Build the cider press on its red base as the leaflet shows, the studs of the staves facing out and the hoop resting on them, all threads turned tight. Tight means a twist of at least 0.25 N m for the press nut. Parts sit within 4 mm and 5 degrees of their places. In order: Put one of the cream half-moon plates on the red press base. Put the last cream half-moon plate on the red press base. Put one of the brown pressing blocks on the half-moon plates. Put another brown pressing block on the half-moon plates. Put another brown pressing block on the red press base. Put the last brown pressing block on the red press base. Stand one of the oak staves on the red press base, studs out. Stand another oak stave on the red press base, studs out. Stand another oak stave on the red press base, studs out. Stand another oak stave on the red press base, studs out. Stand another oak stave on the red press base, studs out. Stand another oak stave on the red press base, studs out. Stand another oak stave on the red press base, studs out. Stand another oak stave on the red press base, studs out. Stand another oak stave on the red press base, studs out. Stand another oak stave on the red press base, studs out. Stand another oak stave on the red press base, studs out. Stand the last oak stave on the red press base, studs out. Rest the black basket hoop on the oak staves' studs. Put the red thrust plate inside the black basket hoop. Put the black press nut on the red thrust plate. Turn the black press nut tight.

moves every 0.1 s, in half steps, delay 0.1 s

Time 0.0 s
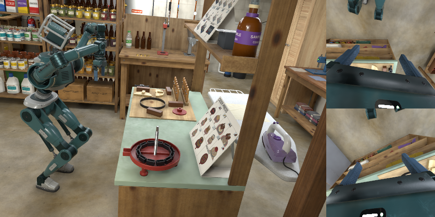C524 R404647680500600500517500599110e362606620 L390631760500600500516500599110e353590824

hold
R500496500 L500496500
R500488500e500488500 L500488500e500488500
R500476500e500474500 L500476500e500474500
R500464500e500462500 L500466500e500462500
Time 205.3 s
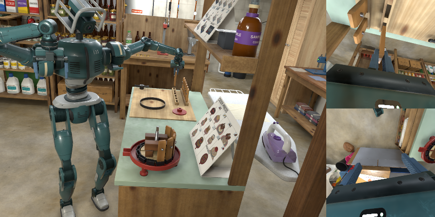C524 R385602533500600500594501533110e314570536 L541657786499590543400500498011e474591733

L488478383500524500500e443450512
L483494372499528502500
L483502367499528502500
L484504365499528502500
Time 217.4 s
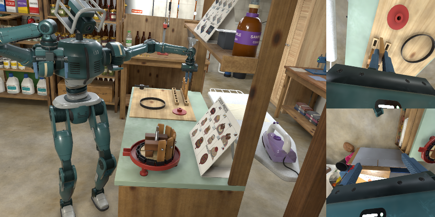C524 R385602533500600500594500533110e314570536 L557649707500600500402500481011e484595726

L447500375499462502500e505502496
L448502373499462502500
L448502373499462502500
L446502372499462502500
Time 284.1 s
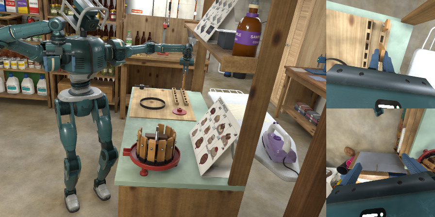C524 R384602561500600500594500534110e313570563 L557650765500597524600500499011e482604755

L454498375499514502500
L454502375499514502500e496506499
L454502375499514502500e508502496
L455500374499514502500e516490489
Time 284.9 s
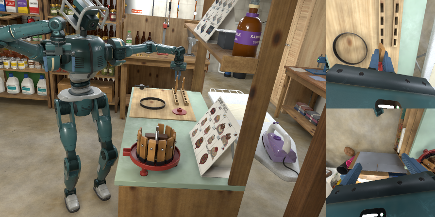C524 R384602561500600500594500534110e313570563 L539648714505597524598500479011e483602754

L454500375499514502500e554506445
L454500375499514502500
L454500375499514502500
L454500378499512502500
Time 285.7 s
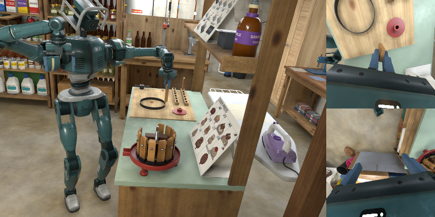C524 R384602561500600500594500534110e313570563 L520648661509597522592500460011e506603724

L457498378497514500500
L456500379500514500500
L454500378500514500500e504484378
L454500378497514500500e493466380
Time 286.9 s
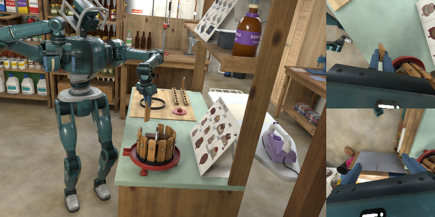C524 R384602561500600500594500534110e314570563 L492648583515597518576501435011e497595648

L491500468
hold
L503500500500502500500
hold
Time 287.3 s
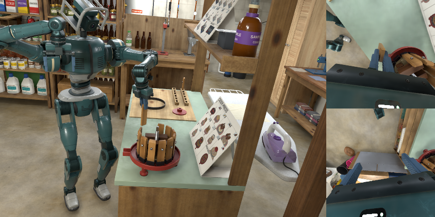C524 R384602561500600500594500534110e313570563 L489648575516597518574500433011e490596640

hold
B501499500
B508495500
B521487500
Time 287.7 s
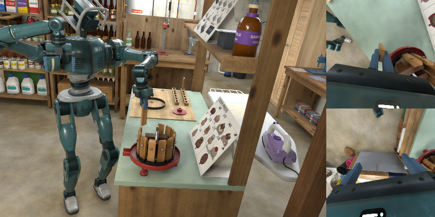C524 R384602561500600500594500534110e313570563 L489648575516597518573500432011e490596640

B533479500
B540474500
B540475500
B532480500
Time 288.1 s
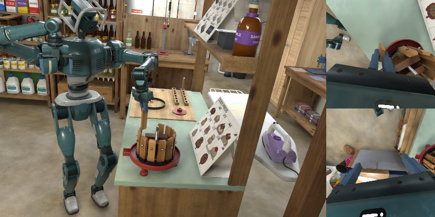C524 R385602546500600500594500534110e314570549 L489648560516597518573500432011e491596626

B518488500
hold
L498496506
hold
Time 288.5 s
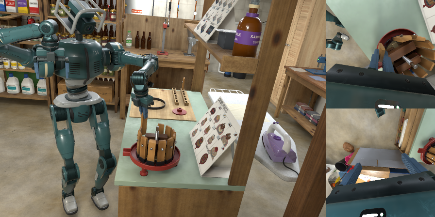C524 R385602535500600500594500534110e314570538 L490648549516597518573500432011e491596615

hold
hold
hold
hold
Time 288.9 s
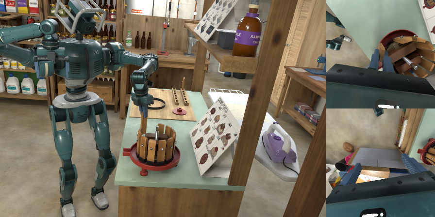C524 R385602536500600500594500534110e314570538 L490648550516597518573500432011e491596615

hold
hold
L503500482
L504502465
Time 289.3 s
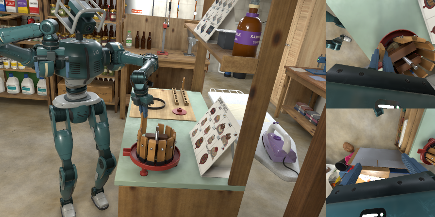C524 R385602536500600500594500534110e314570538 L490648550516597518573500432011e491596615

L504514458
L505524464
L504530478
L503530490
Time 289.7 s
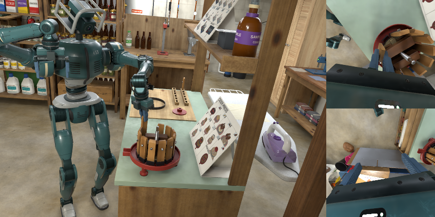C524 R385602536500600500594500534110e314570538 L491650542516597518573501432011e484598608

L500520497
hold
hold
hold
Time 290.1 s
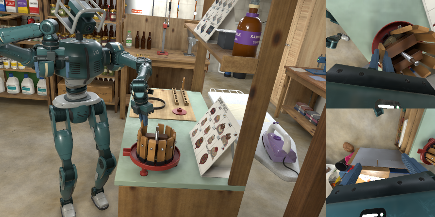C524 R385602536500600500594500534110e314570538 L491654541516597518573500432011e483600607

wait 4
L501500498
L504502495501498498500
L502506494
L501508496
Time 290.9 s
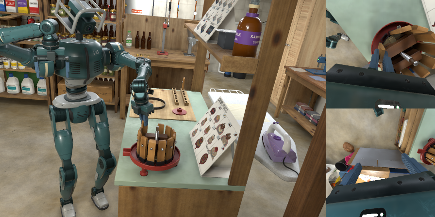C524 R385602536500600500594500534110e314570538 L491655541516597518574500433011e482600606

L502510497501500498500
L501510498
L500510500
L500510500
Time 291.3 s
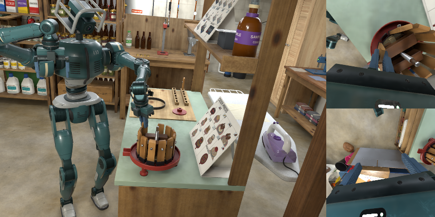C524 R385602536500600500594500534110e314570538 L491657540517597519574500433011e480601605

L502512501
L502512501
L500510500
L500510500
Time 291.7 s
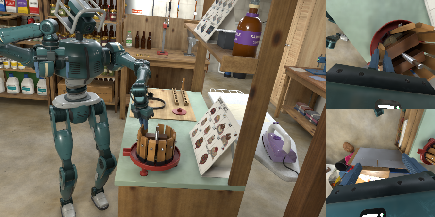C524 R385602536500600500594500534110e314570538 L491659540517597519574500433011e481602605

L500510500
L502510501
L502508501
hold
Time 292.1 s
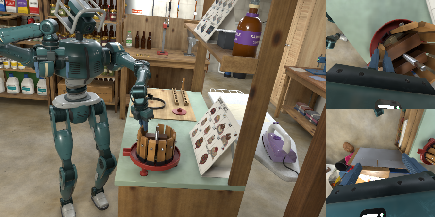C524 R385602536500600500594500534110e314570538 L491661540517597519574500433011e480603605

hold
L500502500500500500513
hold
hold
hold
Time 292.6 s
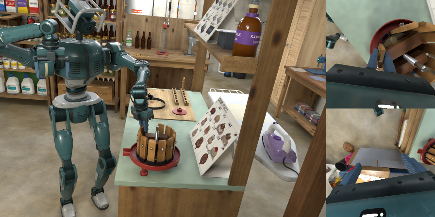C524 R385602536500600500594500534110e314570538 L491661540517597519574500433022e481604605

L500488500
L500462500
L502448507500502500500
L507452520500506500500
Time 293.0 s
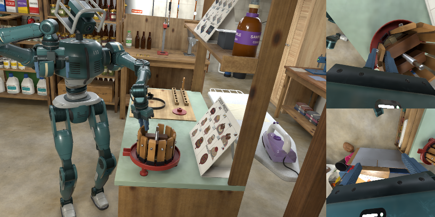C524 R385602536500600500594500534110e314570538 L491658540517597519574500433024e481602605

L515470544499514502500
L525486574496524505500
L532496597495532506500
L539498614495536506500
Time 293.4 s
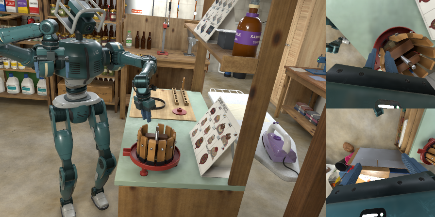C524 R385602536500600500594500534110e314570538 L494651549518597516566500425024e492597616

L540500623497540508503
L541502626497540508500
L542502624497540510500
L542500624498542509500
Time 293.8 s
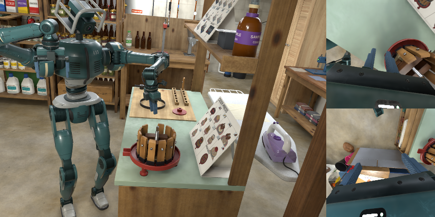C524 R385602536500600500594500534110e314570538 L503651574517598507543499410027e509597645

L542500624498542509500
L541500626498540509500
L542500627500540510500
L541500626501542508500
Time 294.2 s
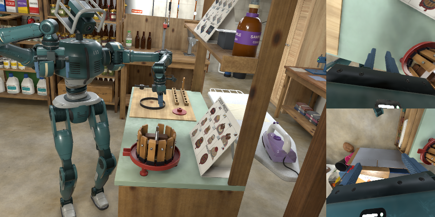C524 R385602536500600500594500534110e314570538 L512651600511599501515499401027e513600675

L541500626501542508503
L541500626501540508500
L542500627502540507500
L541500626502540507500
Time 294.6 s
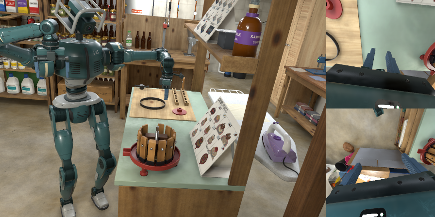C524 R385602536500600500594500534110e314570538 L520651627505600499484500401030e505603703

L541500626504540508500
L542500627505542506500e445516566
L542500627505542506500e449520554
L542500627505540506500
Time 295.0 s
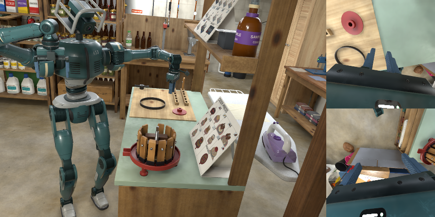C524 R385602536500600500594500534110e314571538 L529651655499600501456500410030e493605720

L542500627505542506503
L544502628506542505500
L542500627508542503500
L544498628508540503500
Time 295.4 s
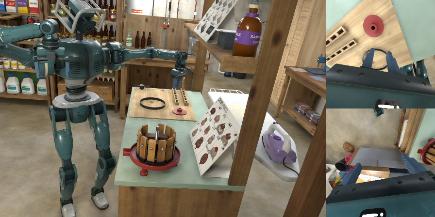C524 R385602536500600500594500534110e314570538 L537651682494600505431500427033e484607729

L544498628509540504500
L545498629510542503500
L545498629509542502500
L545498629509542502500
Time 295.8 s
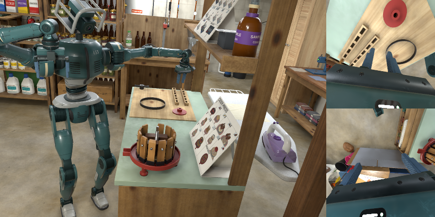C524 R385602536500600500594500534110e314570538 L546651709493599512413500451033e480605732

L547500628510542500503
L548500626510542500500
L545504619510538500500e524500481
L538522596510532500500
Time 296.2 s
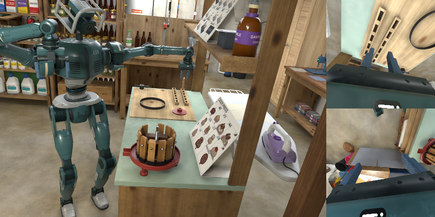C524 R385602536500600500594500534110e314570538 L555651737495598519402500478036e482602731

L528540566508524499500
L516550535
L509548512502504497500
L504528501501502498500
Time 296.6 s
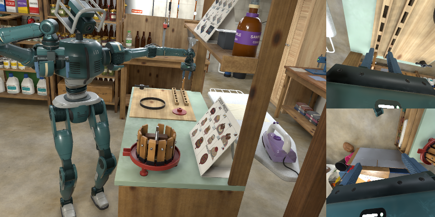C524 R385602536500600500594500534110e314570538 L560658752498597524400500495036e487603727

hold
L502500497
hold
B498501500
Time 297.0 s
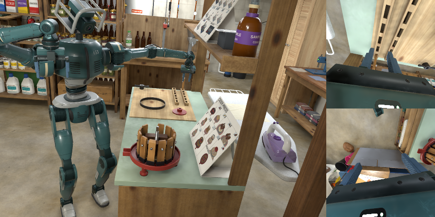C524 R385602536500600500594500534110e314570538 L561662753499597524400500496036e487604727

L500500500 B491506500
B479514500
B467522500
B458528500
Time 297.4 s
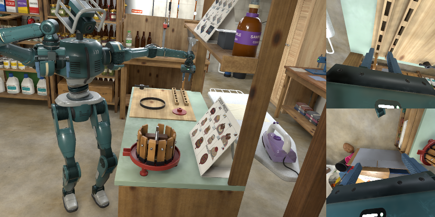C524 R385602539500600500594500534110e314570543 L561662756499597525400500496036e487604731

B454530500
B455529499
B460526499
B470520500
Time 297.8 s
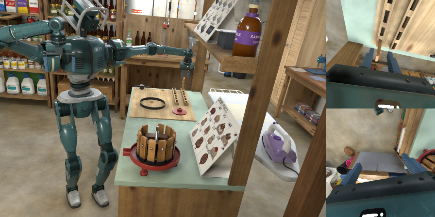C524 R384602563500600500594500534110e313570565 L560662780499597524400500496036e486604753

B483511500
hold
hold
hold
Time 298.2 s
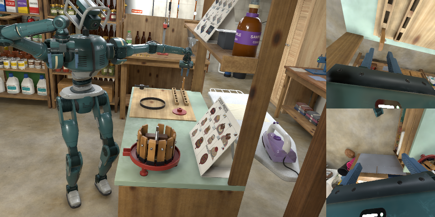C524 R384601574500600499594501534110e313570576 L560662790499597524400500496036e486604764

hold
hold
hold
hold
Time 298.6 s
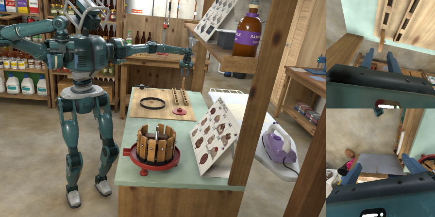C524 R384602573500600500594500534110e313570575 L560662789499597524400500496036e486604763

L499524502
L500548503
L502556501
L500548500500500500464
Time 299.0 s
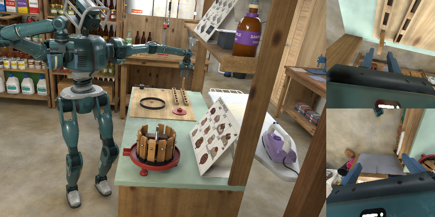C524 R384602573500600500594500534110e313570575 L560667789499597524400500496036e486605763

L500528500
hold
hold
hold
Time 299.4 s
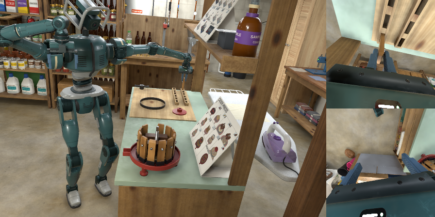C524 R384602573500600500594500534110e313570575 L560674790499597524400500496013e488606762

hold
L500494500
L500472500
L498442499
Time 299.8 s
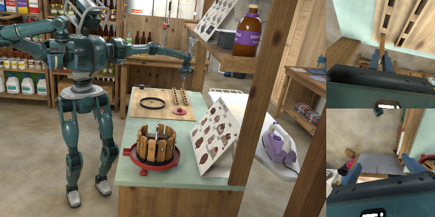C524 R384602573500600500594500534110e313570575 L560672789499597524400500496011e487606762

L496412489500502500500e485486516
Re500500500 L492396474500504500500e480486517
L482410447500510500500
L471438418502518501500
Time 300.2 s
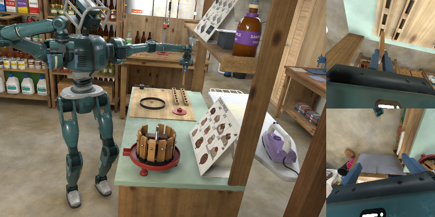C524 R384602573500600500594500534110e313570575 L559654786500597524400501498011e484603765

L462468394499524502500
L456490379499526502500e472500521
L453500372499526502500e479508514
L453502372499526502500e494510505
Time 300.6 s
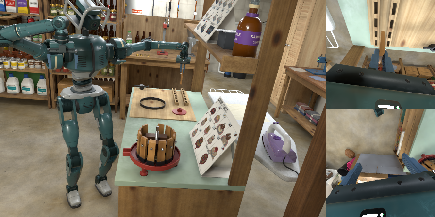C524 R384602573500600500594500534110e313570575 L551648763505597525401501516011e476601771

L455502374498526503500
L455502371498526503500
L452502371499526502500
L453502372499526502500e531504478
